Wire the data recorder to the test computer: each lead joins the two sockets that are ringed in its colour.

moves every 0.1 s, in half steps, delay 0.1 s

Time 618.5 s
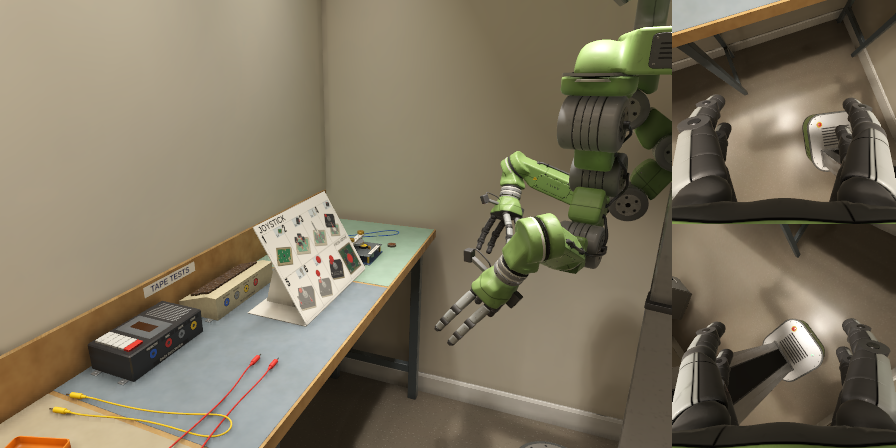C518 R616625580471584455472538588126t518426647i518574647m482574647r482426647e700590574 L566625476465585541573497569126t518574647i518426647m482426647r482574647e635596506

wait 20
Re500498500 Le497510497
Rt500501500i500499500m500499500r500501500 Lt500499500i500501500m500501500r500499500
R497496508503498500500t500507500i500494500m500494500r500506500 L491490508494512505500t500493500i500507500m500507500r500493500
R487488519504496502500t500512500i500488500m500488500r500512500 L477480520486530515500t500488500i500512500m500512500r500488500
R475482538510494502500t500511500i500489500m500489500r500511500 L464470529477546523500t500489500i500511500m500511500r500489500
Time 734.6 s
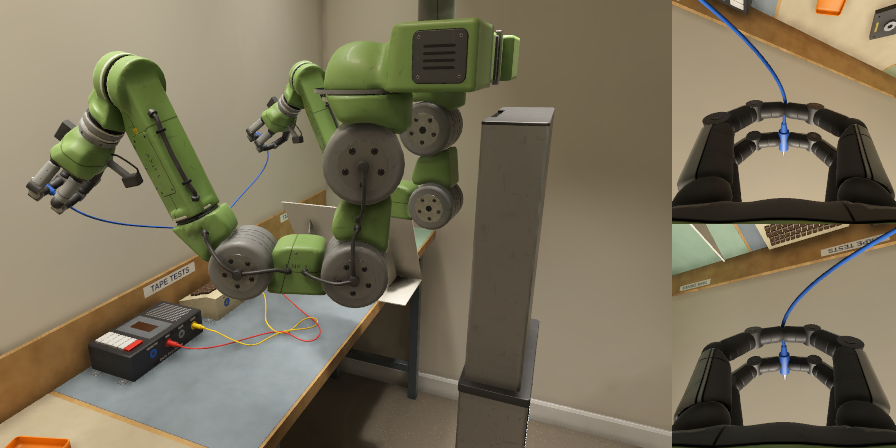C518 R448547581444568548436502423000t518494630i518505629m482510628r482490628e517571533 L384547441433572519488515402000t518507630i518494630m482490629r482511629e463570428

hold
hold
hold
hold
hold
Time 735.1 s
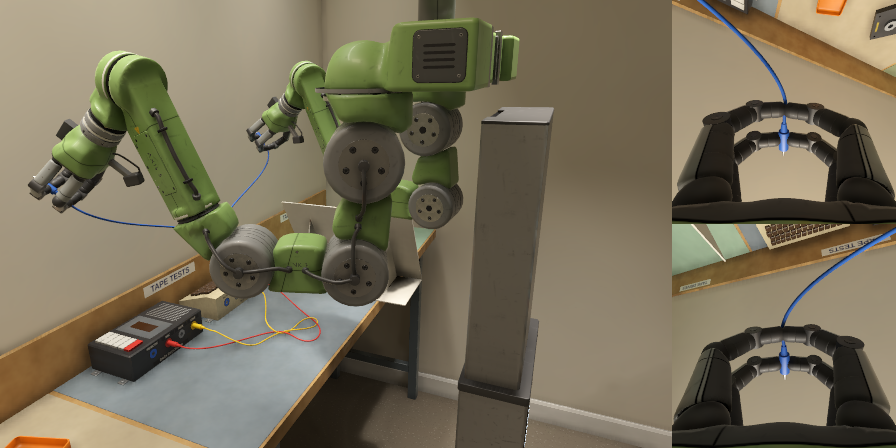C518 R448547581444568548436501423000t518494630i518505629m482510628r482490628e517571533 L384547442433572519488515402000t518507630i518494630m482490629r482511629e463570428

hold
hold
R505514493497500497500 L511512509497502497500
R507530483496498493500e502504496 L521530518495502494500e530508511
R506552473495496488500e512518484 L532552531494504490500
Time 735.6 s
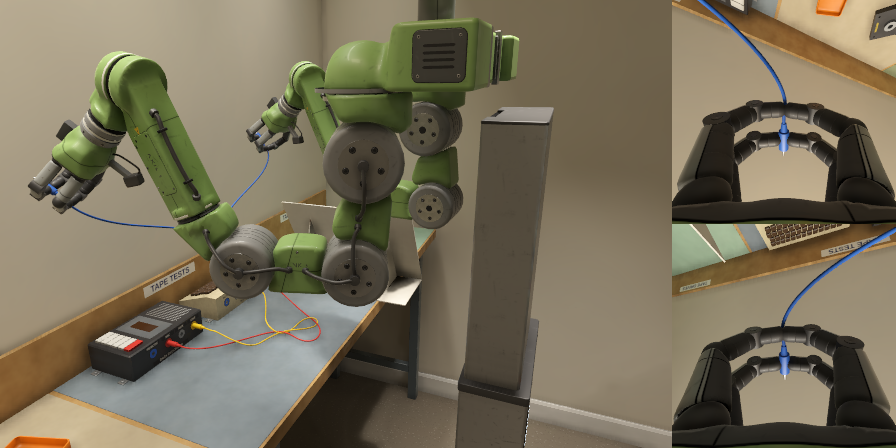C518 R448550580445569547436502423000t518494630i518505629m482510628r482490628e518572532 L385549443434573518488514402000t518507630i518494630m482490629r482511629e466571429

R507568465492496485500 L542568543491508487500
R508580461490496482500 L546578550488508484500
R508582461489494481500 L548582551490508482500
R507584459489494481500 L546584550490510482500
R507582459489494481500 L545584551490510482500
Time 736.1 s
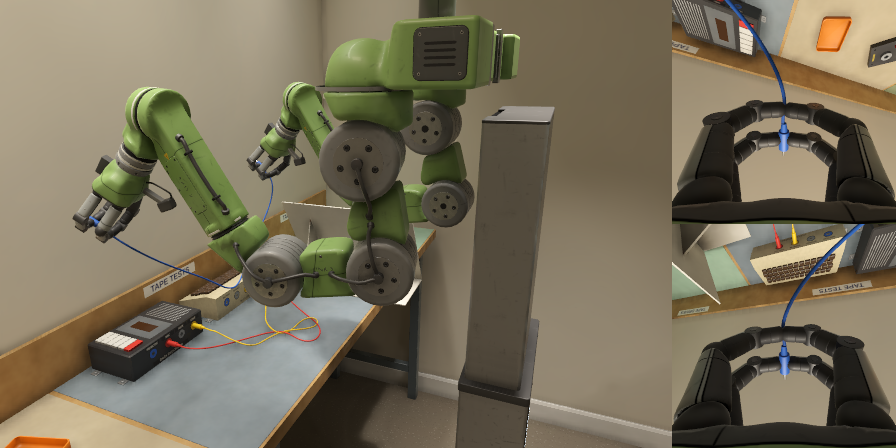C518 R449567571453579540440505420000t518494630i518505629m482510628r482490628e523578527 L396567454444581516483508402000t518507630i518494630m482490629r482511629e476577433

R506582458487494482500 L545584551490510482500
R504582459486494481500 L546584550490510482500
R501584462486492481500 L542586548491510481500
R499586466486492481500e499522496 L535588549490510479500e521514508
R494590468486494481500e493524498 L528592547490510479500e512512511
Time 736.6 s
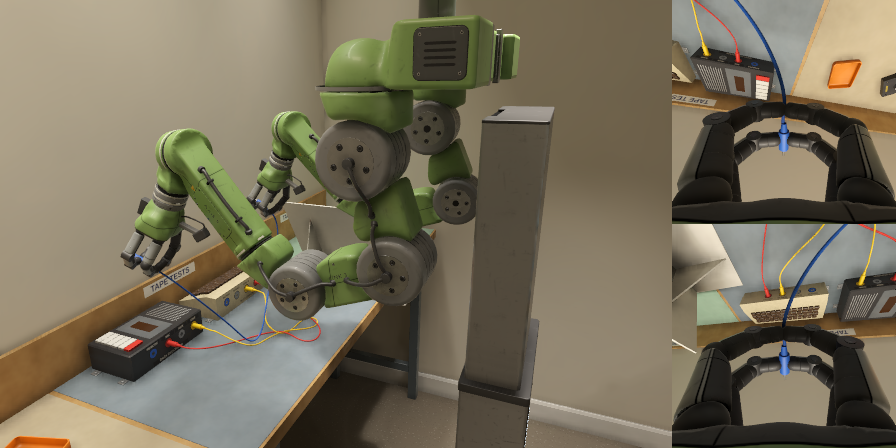C518 R451593559468591526446505416000t519494630i518505630m482510628r482490628e528583522 L409593469461592511474501403000t518507630i518494630m482490629r482511629e487585436

R488592471487494482500e492518499 L521592545493512480500e504518510
R482598476487492482500 L511594543493512480500
R476598479486492481500 L503596540494512481500
R470600484486492481500 L495600536494512481500
R465600488484492482500 L486600533493512480500
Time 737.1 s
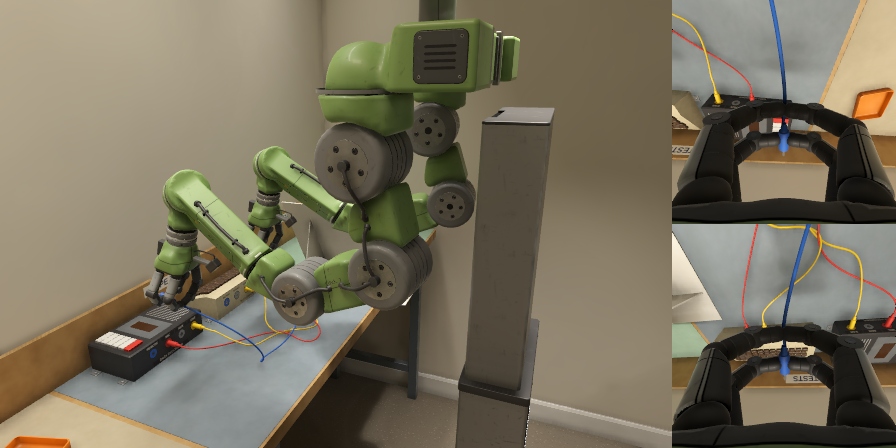C518 R447617553483598514452504412000t519494630i518505630m482510628r482490628e525587523 L413617480479597506465499406000t518507630i518494630m482490629r482511629e485590439

R467594492486492483500 L484594530494510481500
R470588497488494486500 L484588524497510484500
R477582501492496491500 L486582517498506489500
R483574502495498494500 L487574509498502491500
R487566503498500494500 L490566506498500494500
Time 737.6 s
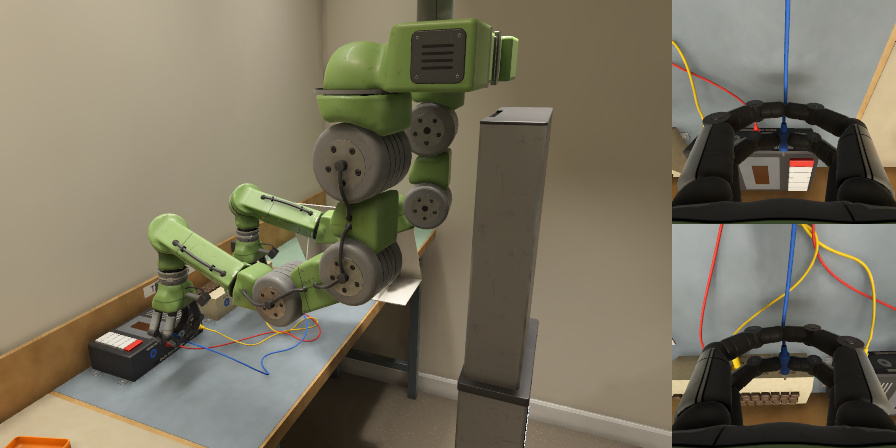C518 R438643551498600501458500409000t519494630i518505630m482510628r482490628e513589526 L409643487496600501457500410000t518507630i518494630m482490629r482511629e476593446

R490558504499500496500 L490558504499500496500
R491538505499500498500 L490538504
R491518505 L491516502500500500500
R493504504 L491502502
R495498504 L494500502
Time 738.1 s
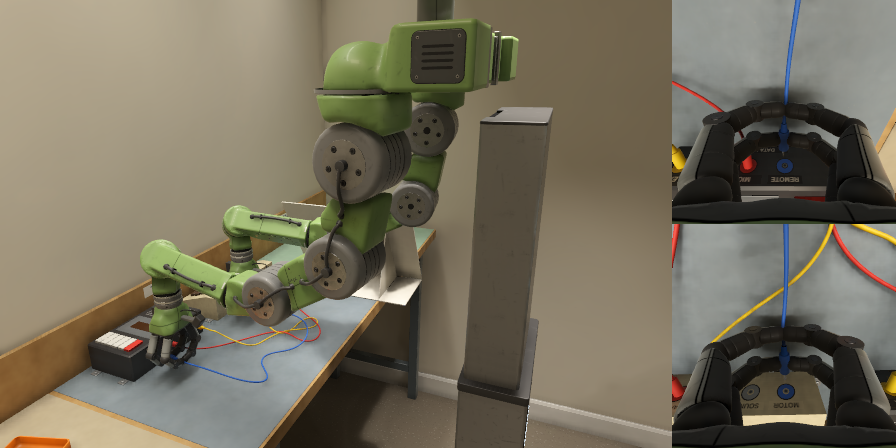C518 R435657552502600499458500409000t519494630i518505630m482510628r482490628e507590529 L406656489500600500457500410000t518507630i518494630m482490629r482511629e472594448

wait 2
R502498499
hold
L500498500
R502498499 L497498500501500502500
L494500502
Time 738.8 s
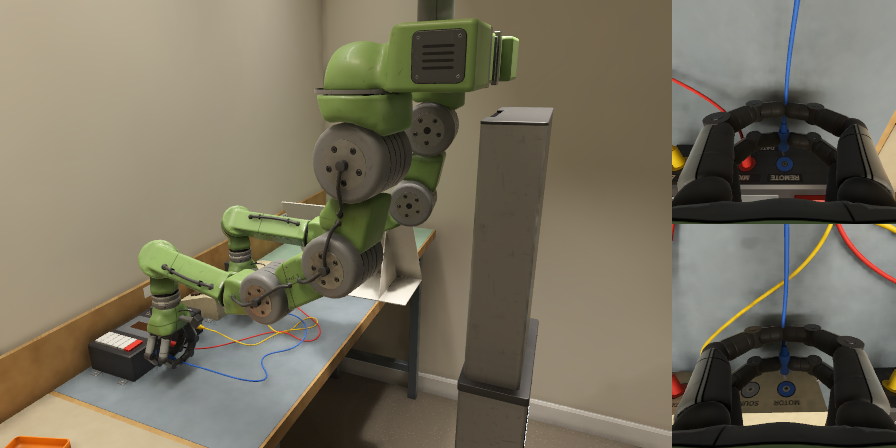C518 R434657553502600499458500409000t519494630i518505630m482510628r482490628e506590529 L404657489500600500457500410000t518507630i518494630m482490629r482511629e470593449

L493500501501498504500
L493500501
L494500502503500503500
L493498504
L491498502
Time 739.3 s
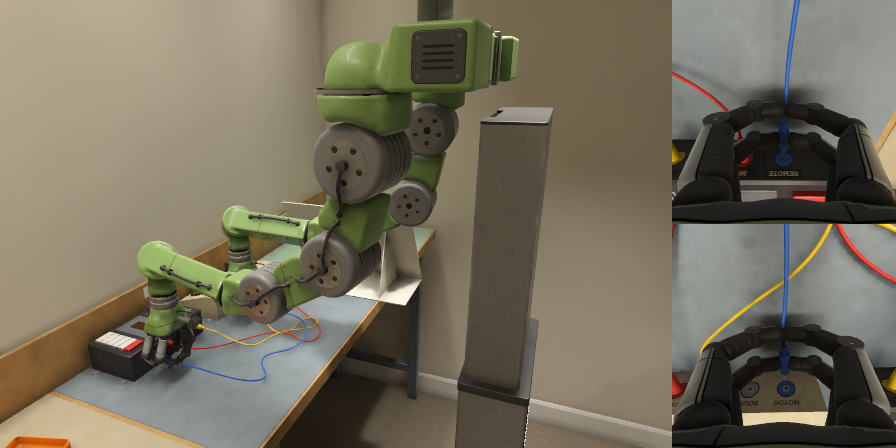C518 R434657553502600499458500409000t519494630i518505630m482510628r482490628e506590529 L402657490498600501457500410000t518507630i518494630m482490629r482511629e469593449

L491498502
L493498504
L493498504
L493498504
L490498504
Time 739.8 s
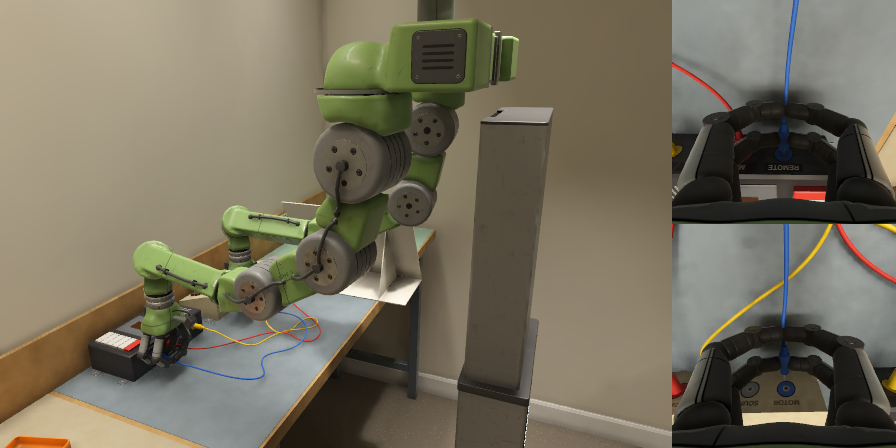C518 R434657553502600499458500409000t519494630i518505630m482510628r482490628e506590529 L400657491498600501457500410000t518507630i518494630m482490629r482511629e467592450

L490498504
L488496505t500481485
L487496506
L484496506
L484496506
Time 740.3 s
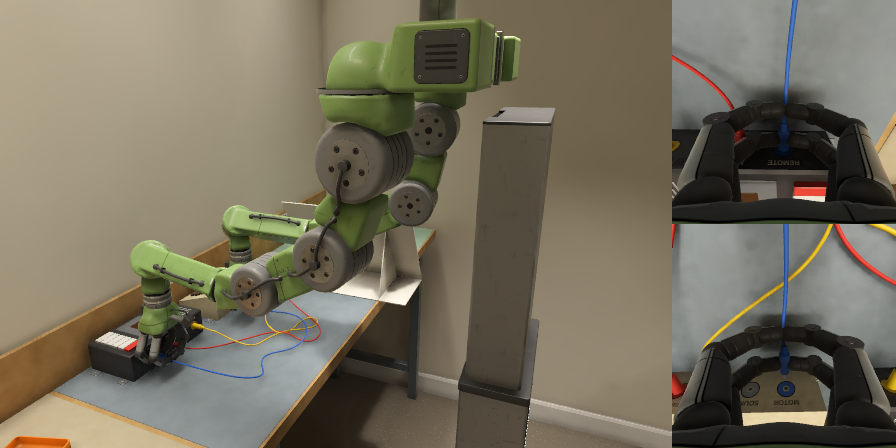C518 R434656552502600499458500409000t519494630i518505630m482510628r482490628e506590529 L398657492498600501457500410000t518506630i518494630m482490629r482511629e465591451

L484496506500500503500
L482496507
hold
L484496506
hold
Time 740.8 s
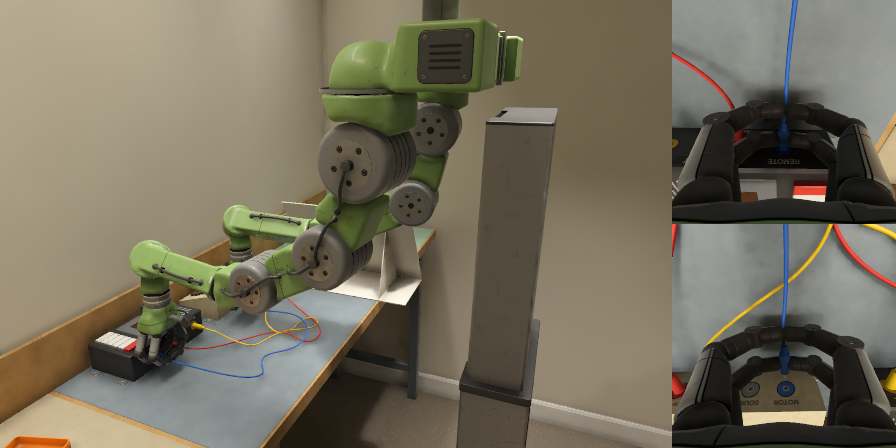C518 R434656552502600499458500409000t519494630i518505630m482510628r482490628e506590529 L398657492497600501458500409000t518506630i518494630m482490629r482511629e464590452

Lm500527480
hold
L490496504
L502496499
L506496498
Lm500527479
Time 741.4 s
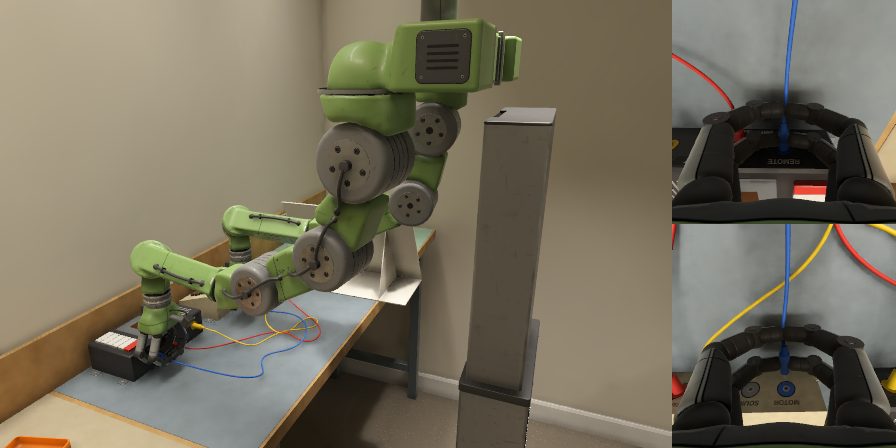C518 R434656553502600499458500409000t519494630i518505630m482510628r482490628e506590529 L398657492497600502457500410000t518506630i518494630m482490629r482511629e466591451

hold
hold
hold
L504498499
hold
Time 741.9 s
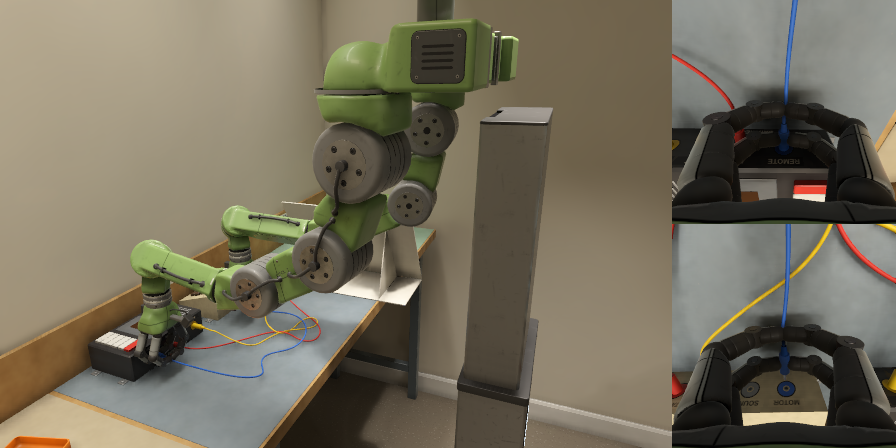C518 R434657553502600499458500409000t519494630i518505630m482510628r482490628e506590529 L398657492497600501457500410000t518506630i518494630m482490629r482511629e466591451

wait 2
Lt500484488i500525479m500524483r500476483
Lt500495494i500511490m500512492r500488492
Lt500506500i500495499m500498500r500501500
Lt500509501i500489500m500494501r500506501
Lt501510502i500487502m500493502r500506502
L503500497i500491501m500494501r500506501
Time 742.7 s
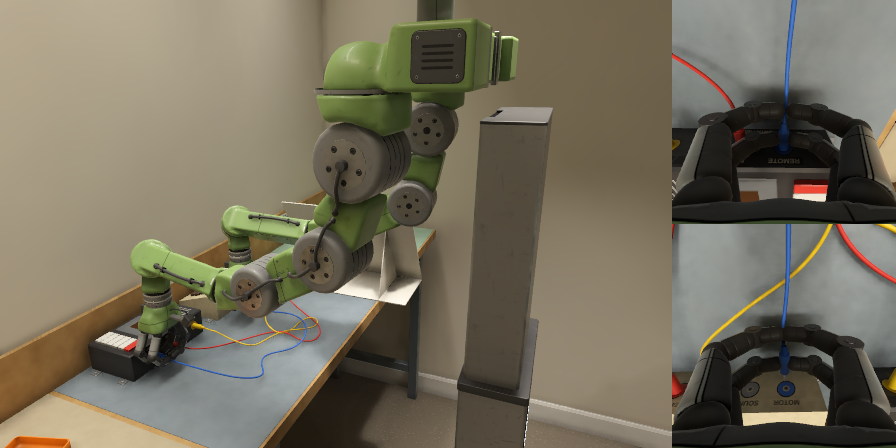C518 R434657553502600499458500409000t519494630i518505630m482510628r482490628e506590529 L398657492497600501457500410005t518511629i518491629m482488629r482513630e466591451

Lt500502501i500497501m500497501r500502501
Lt500499500
Li500501500r500499500
hold
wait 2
L503490500
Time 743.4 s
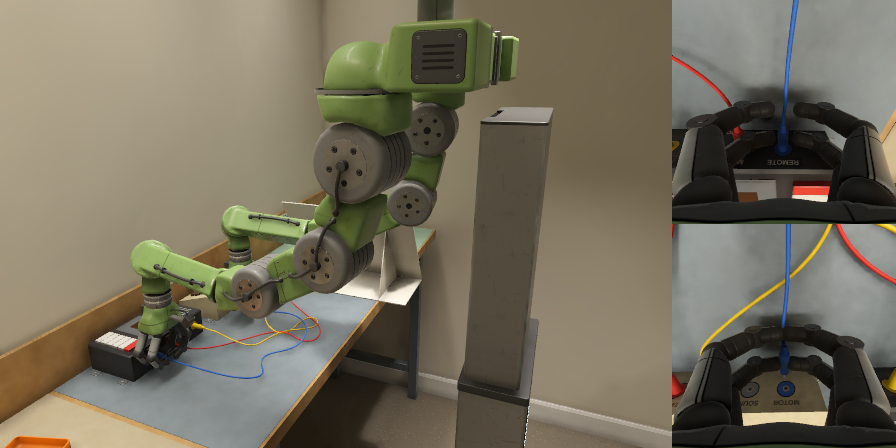C518 R434657553502600499458500409000t519494630i518505630m482510628r482490628e506590529 L398657492497600501457500410017t519516631i518483631m482483630r482517631e466592451

L503480500
L502470499m500501500
L502460499t500501500i500499500m500500499
L503440495m500499500r500501500
L505418488m500499500
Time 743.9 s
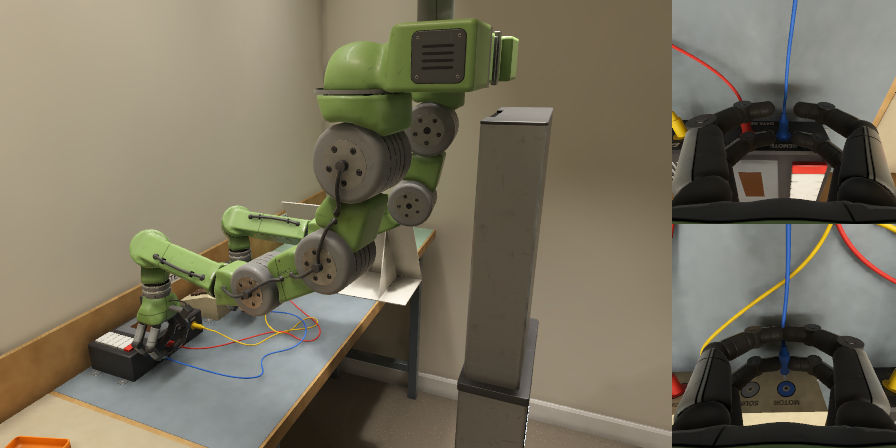C518 R434657553502600499458500409000t519494630i518505630m482510628r482490628e506590529 L398647492497600501457500410019t519517631i518483631m482483630r482517631e467590451

L509406474501500507500t500501500
L513404460503500513500
L516406451505500514500
L518406447503500516500
L516408446503500516500
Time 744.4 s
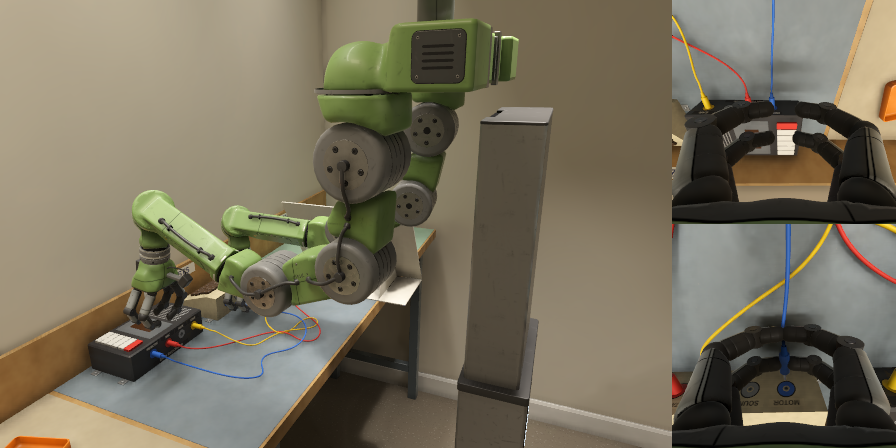C518 R434657553502600499458500409000t519494630i518505630m482510628r482490628e506590529 L400625483487599505457499410020t519518631i518482631m482482630r482518631e472588446

L516408446503500516500
L516408446503500516500
L516408446505498514500
L516408446505498514500
L516408446503500516500
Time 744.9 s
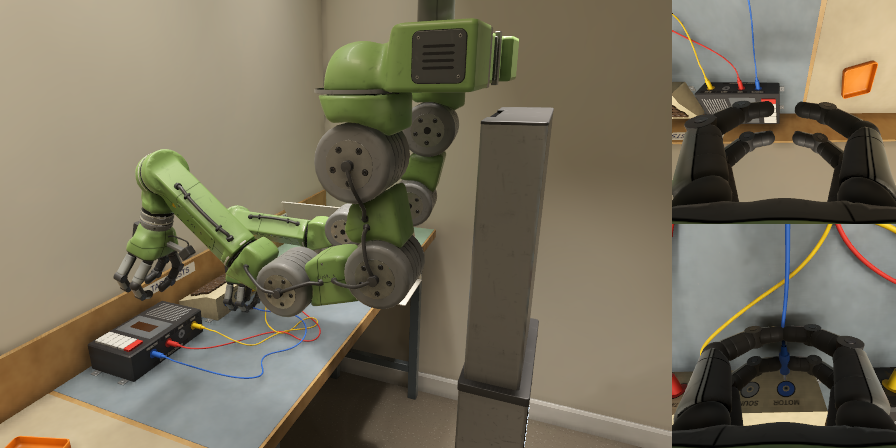C518 R434657553502600499458500409000t519494630i518505630m482510628r482490628e506590529 L404600469472595509458497409020t519518631i518482631m482482630r482518631e480584438

L516414449502500514500
L515422453503500513500
L511440464502500511500
L506460476
L504478489500500503500
